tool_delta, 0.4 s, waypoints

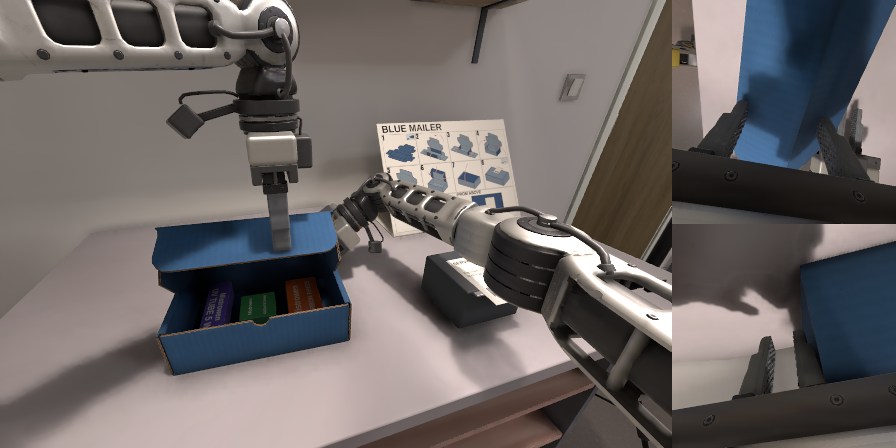R -74 304 466, -79 59 -20, 24 0 -97, 20. L -74 161 323, 0 100 0, -23 0 97, 70. Base. Camera 348, 0 44 90, 100 0 0

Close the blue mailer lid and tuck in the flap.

R500500500 L501502539494500500499 B500500500
